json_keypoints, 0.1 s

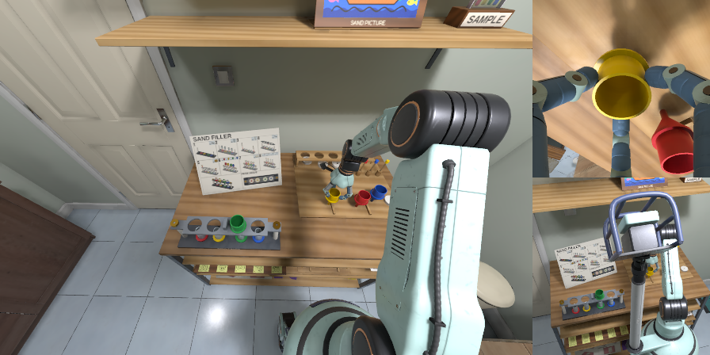R 512 -100 105, 0 0 -100, 33 -95 0, 48, tips 0 -32 146, 28 16 146, -28 16 146. Base. Head 0 50. Camera 45 210 768, 64 0 -76, 0 -100 0
{"arm": {"points": [511.6, -99.9, 225.5, 500.7, -67.3, 105.6, 523.0, -131.8, 105.4], "thumb": [0.0, -31.5, 146.4], "index": [27.9, 16.0, 146.4], "middle": [-28.4, 16.3, 146.4]}, "base": [0.0, 0.0, 0.000], "head": [0.000, 0.871]}

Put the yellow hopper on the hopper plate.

{"arm": {"points": [511.6, -99.8, 225.5, 503.3, -74.5, 105.6, 520.5, -124.3, 105.5], "thumb": [0.0, -25.0, 145.0], "index": [19.6, 11.2, 143.8], "middle": [-20.1, 11.6, 143.8]}, "head": [-0.003, 0.870]}
